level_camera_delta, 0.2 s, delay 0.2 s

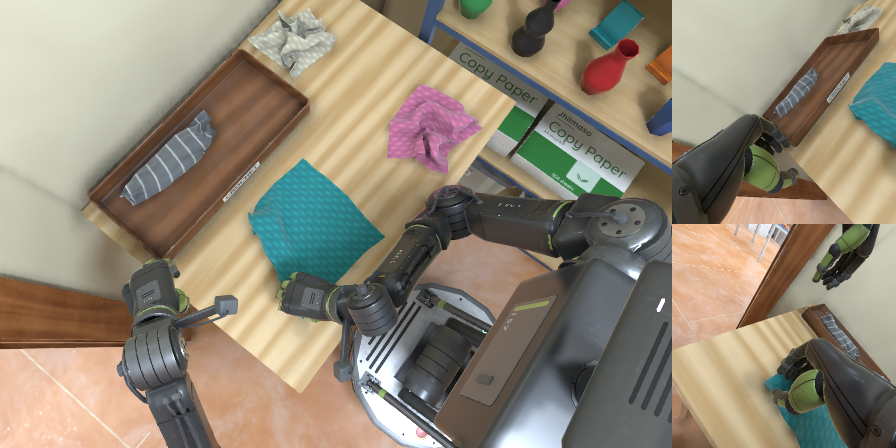R -59 901 66, -9 100 2, -96 -9 25, 22, tips 15 29 124, 21 65 125, 4 65 125, -13 66 122, -27 68 109. L -263 784 91, -3 100 5, 48 6 -87, 33, tips 15 -23 125, 21 -71 126, 4 -71 125, -12 -72 122, -27 -73 109. Base. Camera 933, 1 97 25, 100 -1 0

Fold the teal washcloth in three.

R501468515500503500507t500497500i500504500m500503500r500503500l500503500 L524507503499498500498t500499500i500501500m500501500r500501500l500501500
